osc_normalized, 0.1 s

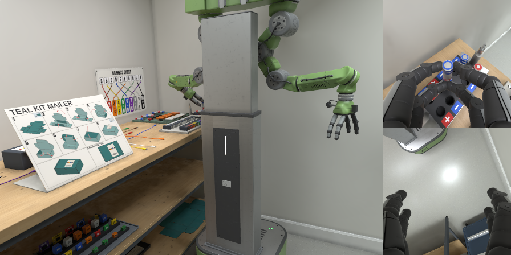R 39 -479 37, 0 0 -100, 89 -46 0, 126, tips 18 -74 147, 18 74 147, -18 74 147, -18 -74 147. L 352 448 105, 59 -45 -67, -61 -79 -1, 11, tips 19 14 145, 18 -13 146, -18 -5 145, -18 5 145. Base. Camera -1335 -569 370, 82 54 -22, 54 -84 -5

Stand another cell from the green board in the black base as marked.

[0.000, 0.000, 0.000, 0.000, 0.000, 0.000, -1.00, 0.000, 0.000, 0.000, 0.000, 0.000, 0.000, 0.000, 0.000, 0.000, 0.000, 0.000, 0.000, -0.002, -0.002, -0.025, 0.000, 0.000, 0.000, 1.00, 0.000, 0.000, 0.000, 0.000, 0.000, 0.000, 0.000, 0.000, 0.000, 0.000, 0.000, 0.000, 0.000, 0.000, 0.000]
